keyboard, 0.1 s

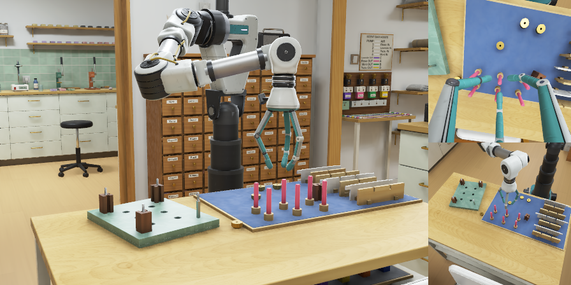R 175 259 1245, -2 100 -3, 99 2 11, 43, tips 0 -28 199, 24 14 200, -25 14 199. Base. Camera 1145, 0 16 99, 100 0 0

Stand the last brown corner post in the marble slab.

> d22 f5 w15 q1 x1
